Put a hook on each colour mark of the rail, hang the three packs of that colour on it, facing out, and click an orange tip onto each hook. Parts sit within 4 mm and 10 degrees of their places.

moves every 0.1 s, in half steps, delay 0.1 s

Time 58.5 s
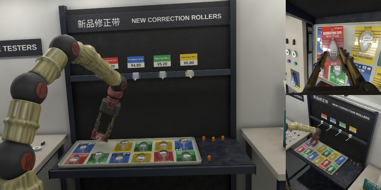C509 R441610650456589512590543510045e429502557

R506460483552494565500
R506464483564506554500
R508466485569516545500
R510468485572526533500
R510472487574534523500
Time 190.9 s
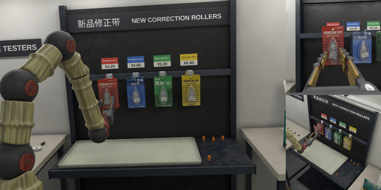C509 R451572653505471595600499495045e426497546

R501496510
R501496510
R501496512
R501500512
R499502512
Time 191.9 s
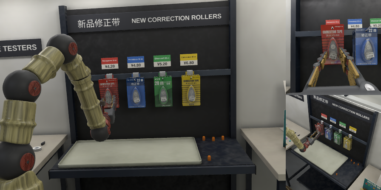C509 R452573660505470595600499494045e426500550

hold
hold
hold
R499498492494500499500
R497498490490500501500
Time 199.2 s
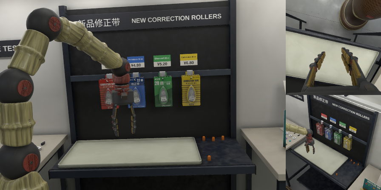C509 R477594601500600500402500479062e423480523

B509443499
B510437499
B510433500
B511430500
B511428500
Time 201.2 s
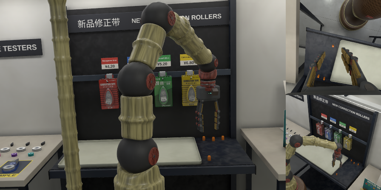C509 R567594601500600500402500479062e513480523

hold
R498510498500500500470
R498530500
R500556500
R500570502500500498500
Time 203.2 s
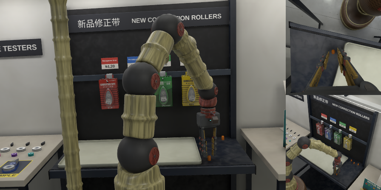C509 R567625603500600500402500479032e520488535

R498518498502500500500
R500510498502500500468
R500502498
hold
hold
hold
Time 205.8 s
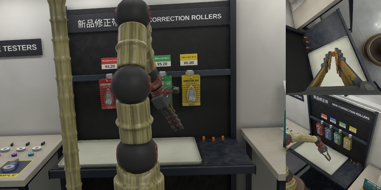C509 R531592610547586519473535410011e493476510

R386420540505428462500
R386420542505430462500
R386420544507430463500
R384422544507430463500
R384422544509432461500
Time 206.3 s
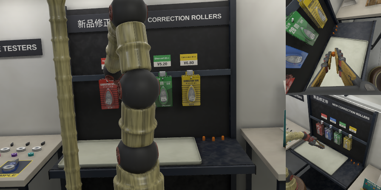C509 R501571621551566555543535417011e491475495

R383422546511432461500
R383422550513432461500
R385424550515434462500
R391430551517438464500
R399436550516442468500
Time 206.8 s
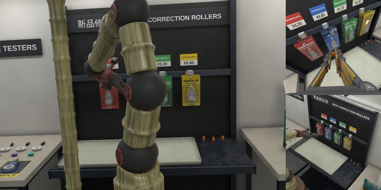C509 R470552634529544585590517460011e492475490

R418448546514450471500
R436460542511460477500
R459476537508474487500
R476484533505488495500
R491492523
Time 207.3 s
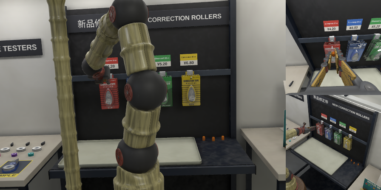C509 R451542645505532595600500495011e491476493

R500498514
hold
hold
hold
hold
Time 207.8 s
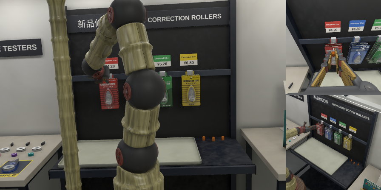C509 R451542647505532595600500495011e490477496

hold
hold
hold
R504496497
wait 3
R502502512
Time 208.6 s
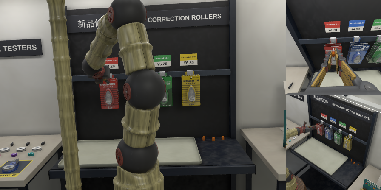C509 R451542647505532595600500495011e490477496

R503506527
R504510535
R502508531
R503504525
R504502519
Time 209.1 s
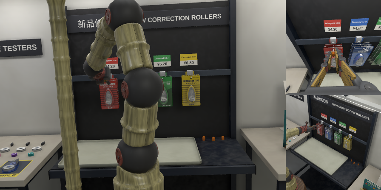C509 R451545654505532595600500495011e487477501

R504502517
R502502514
R503500510
R503498506
R503498506
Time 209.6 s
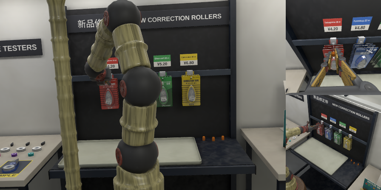C509 R451546658505532595600500495011e486478505

hold
R503498506
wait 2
R504496502
R502496498500502500515
hold
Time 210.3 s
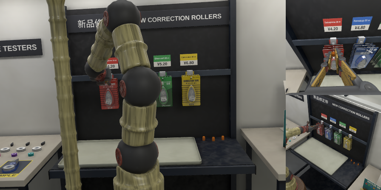C509 R451546658505532595600500495011e486478506

R502496498
hold
hold
R503494494
R503494492500500500506
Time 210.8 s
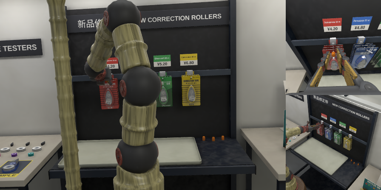C509 R451546659506532595600500494026e486478506

R500490480
R500486466
R502484454501508504500
R506490450501518510500
R518502454498534520500
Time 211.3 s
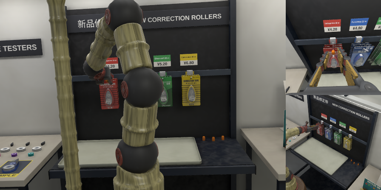C509 R451544653507532595600501493032e487477501

R535512458495548528500
R555524461494560533500
R571530463495568538500
R583534466495572540500
R587536466495574540500
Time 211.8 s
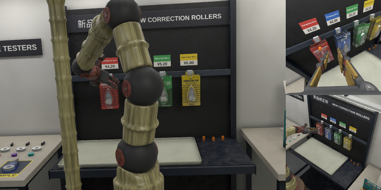C509 R461548642537540584585523452032e486476502

R593538469493574541500
R596542472493572543500
R602544474494570546500
R604546475496570546500
R608548477496568548500
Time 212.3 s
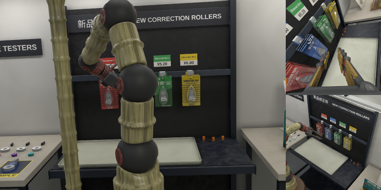C509 R484559635560563549528541413032e483477511

R609550479496566550500
R615550484498564550500
R619552487500562552500
R622556493503558553500
R625556499505554553500
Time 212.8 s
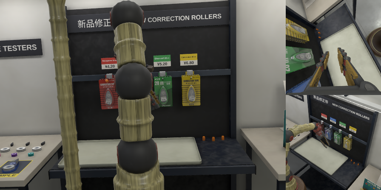C509 R513573631544589515458534416032e489478521

R624556505508548551500
R623556513510544548500
R620556521513538542500
R617554529514532536500
R607550533511522528500
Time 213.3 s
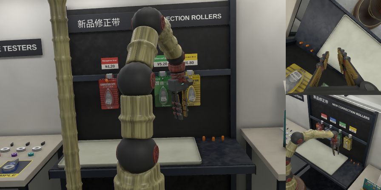C509 R545588635505599510417510444032e507483534

R596548538506514517500
R593550550503506506500
R595554560
R592554570
R581552575
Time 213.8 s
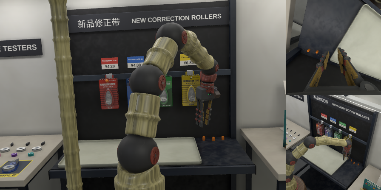C509 R571602646491598515411499455032e526497551

R560544572
R540536563
R520524549
R508516535
R499506522
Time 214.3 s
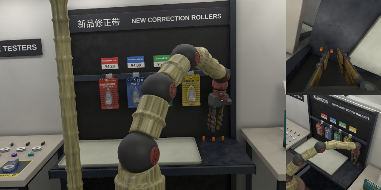C509 R587614663491599515411499455032e538516567

R497502512
hold
R496498501
hold
hold
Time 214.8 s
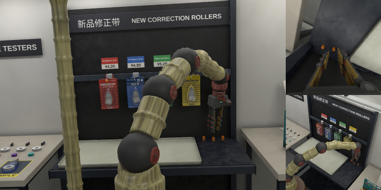C509 R587616667492599515411500455032e539519569

R498496498
hold
R496494498
R494494497
hold
R496496498
hold
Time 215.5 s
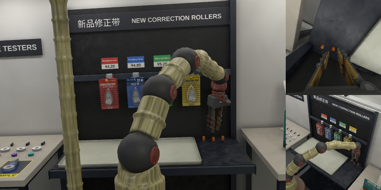C509 R587616667492599515411500455032e539518569

hold
R496512501
R493530505
R493542507
R495540505
R496534501
R498526500502500500500
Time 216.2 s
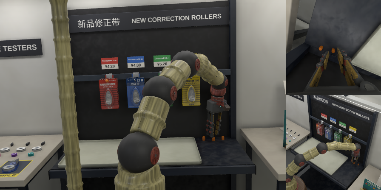C509 R586624668492599515411500455032e539522571

R498516500
R498510498500500500468
hold
hold
hold
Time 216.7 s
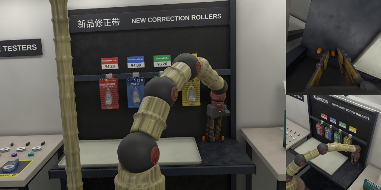C509 R586629668492599515411500455032e540524572

hold
hold
hold
hold
hold
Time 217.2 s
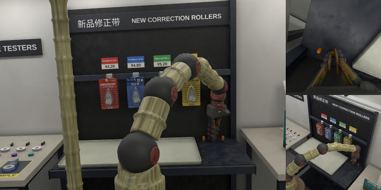C509 R586629668492599515411500455012e540524572

hold
R498494498
R497482494
R496468485
R487452458
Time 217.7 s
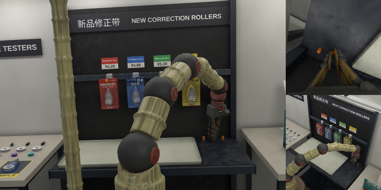C509 R586628668492599515411500455011e540524572

R475442428
R453430409
R437420409
R427422424
R427430442498496498500
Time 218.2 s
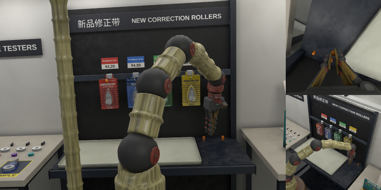C509 R578613651493598517411501455011e531504557

R425434454495484489500
R422432462495470479500
R411422467494452465500
R405418472494440455500
R404420478492432451500
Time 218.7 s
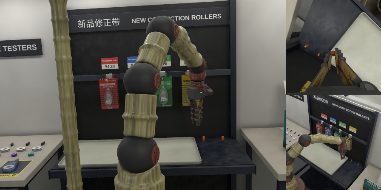C509 R559596639504599514422512438011e514488540

R411426487492432453500
R420434494492432455500
R424436497492432455500
R428440497492430455500
R430440499492430455500
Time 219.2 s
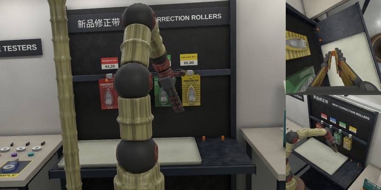C509 R536578636536591521481529406011e496479523

R433444502492432455500
R435446504492432455500
R435448504492432455500
R437448504492432455500
R437450504492432455500
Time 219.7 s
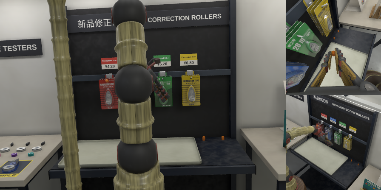C509 R518564637552574542549515414011e490476509

R439450506492432455500
R441452507492432453500
R441454507494434453500
R443456507494434451500
R443456507494434451500
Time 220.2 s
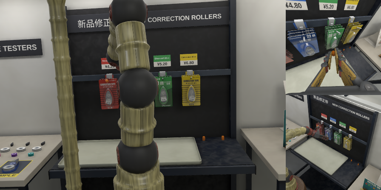C509 R502552639546557568588479458011e491475495

R447460507494436453500
R453464508496440455500
R463472509499450462500
R471478508500460470500
R481486510499472478500
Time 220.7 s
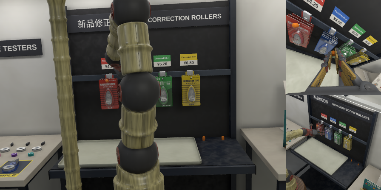C509 R489543642525545586581442507011e493475486

R486490512500482486500
R492494513501490494500
R499498510500496498500
hold
hold
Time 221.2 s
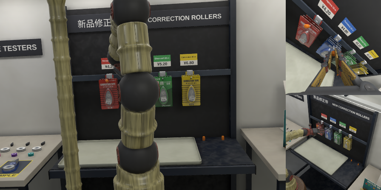C509 R485542645517543589572433519011e492475487

hold
hold
hold
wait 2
R504498499
hold
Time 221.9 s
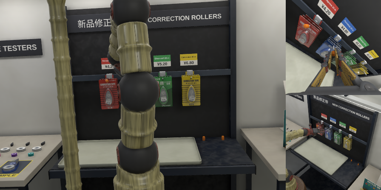C509 R485542645517543589572433519011e492475487

hold
hold
R503498510502498500500
R505502523504498500500
R506506531504498500500
R504506529
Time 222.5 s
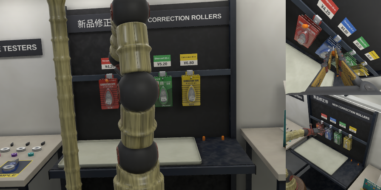C509 R486542648516542589572433519011e492475489

R503504523
R502504518
R502502514
R502500514
R503500510
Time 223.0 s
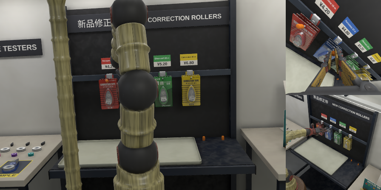C509 R486545654516541590572433518011e491476496

R503500506
hold
hold
R502496502
R502496500500500500515
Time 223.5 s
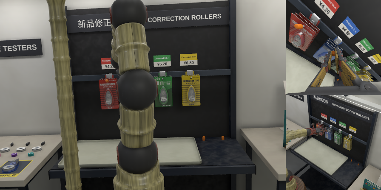C509 R486545655516541590572433519011e490477497

hold
hold
hold
R502496496
hold
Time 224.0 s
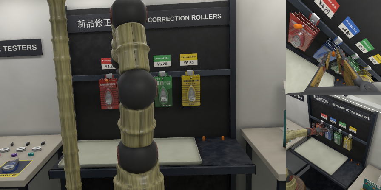C509 R486545656516542590572433519026e490477498

R501494492502500500506
R500490480
R498486466500502502500
R499482456501508508500
R501488456502516516500
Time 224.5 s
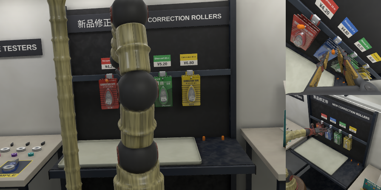C509 R486544651516541590573433517032e491476494

R509498459504528531500
R519508464507540543500
R528514469510550552500
R537516474511556556500
R541520477513558558500
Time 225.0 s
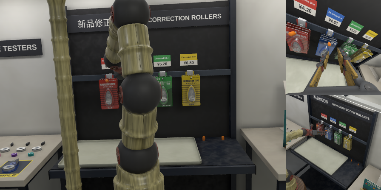C509 R490545642530544585591461487032e492476488

R545524479515558556500
R548524484515558554500
R550524486515560554500
R552524488518560553500
R552524488520560551500
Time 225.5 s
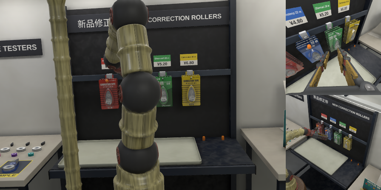C509 R501552638547554570578511439032e491478493

R554526489520562551500
R556528489522562549500
R555528493522562547500
R557530493522564547500
R557528495522564547500
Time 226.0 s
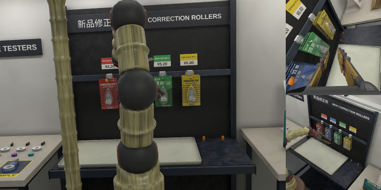C509 R515559637555565553523549416032e490479501

R559530495521564545500
R561530496521564543500
R563534498523566543500
R564534500523566543500
R564534500521566541500
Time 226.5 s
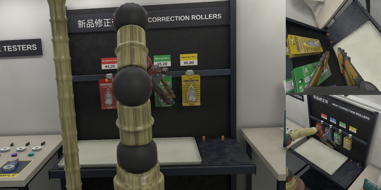C509 R530569637551578535454559434032e491480511

R566534502521566541500
R568536504521566541500
R571538509521568539500
R575540511519568539500
R579544516517568538500
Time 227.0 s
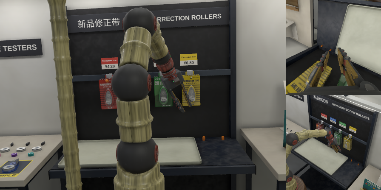C509 R547579639537590523410541487032e498483523

R582544518517568538500
R586548523517566538500
R587548527516560536500
R581546528513548528500
R573544529508534519500
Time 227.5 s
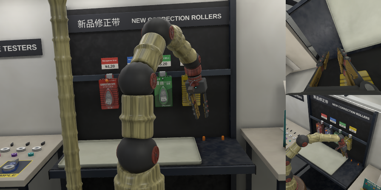C509 R569592645517597520411506544032e512491539

R572546537505518509500
R579550546
R582556557
R577556560
R559550558
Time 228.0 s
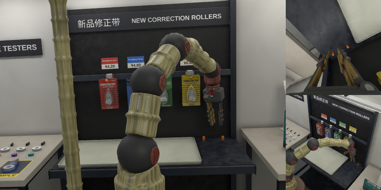C509 R589606657512597520416499555032e528504554

R542538550
R524526537
R511516528
R502508516
R499502508
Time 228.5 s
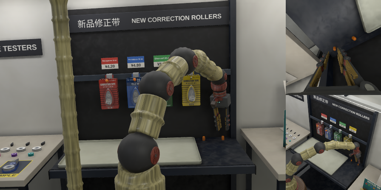C509 R598615668513597520416500555032e536518566

R498500502
R498498500
R498496500500500500500
hold
hold
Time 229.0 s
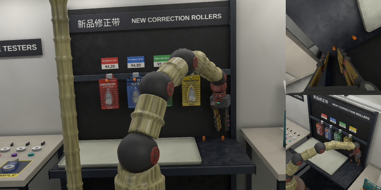C509 R598616669513597520416500555032e536519567

hold
hold
R496494498
R494494497
hold
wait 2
